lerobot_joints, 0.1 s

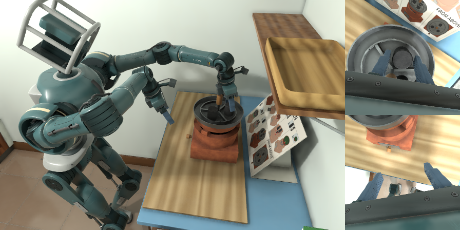R joints 122 17 -99 112 -85 70 -108, 407 32 264, 39 18 -90, 40 -91 -1, 90. L joints 106 10 -101 43 -84 87 -131, 658 141 260, 23 8 -97, 31 -95 0, 49. Torso joints 383. Base. Camera 574 -750 876, -15 78 -61, 98 17 -2
{"right_j1.pos": 122.0, "right_j2.pos": 17.2, "right_j3.pos": -99.4, "right_j4.pos": 112.2, "right_j5.pos": -85.4, "right_j6.pos": 70.3, "right_j7.pos": -107.6, "right_grip.pos": 81, "left_j1.pos": 106.5, "left_j2.pos": 10.4, "left_j3.pos": -100.9, "left_j4.pos": 42.9, "left_j5.pos": -84.1, "left_j6.pos": 87.5, "left_j7.pos": -130.5, "left_grip.pos": 45, "t1.pos": 383.2, "forward.pos": 0.0, "left.pos": 0.0, "turn_left.pos": 0.0}

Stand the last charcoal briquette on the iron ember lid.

{"right_j1.pos": 122.0, "right_j2.pos": 17.2, "right_j3.pos": -99.4, "right_j4.pos": 112.2, "right_j5.pos": -85.4, "right_j6.pos": 70.3, "right_j7.pos": -107.6, "right_grip.pos": 81, "left_j1.pos": 108.2, "left_j2.pos": 9.7, "left_j3.pos": -100.4, "left_j4.pos": 40.5, "left_j5.pos": -83.7, "left_j6.pos": 89.5, "left_j7.pos": -132.2, "left_grip.pos": 45, "t1.pos": 383.3, "forward.pos": 0.1, "left.pos": 0.1, "turn_left.pos": 0.0}
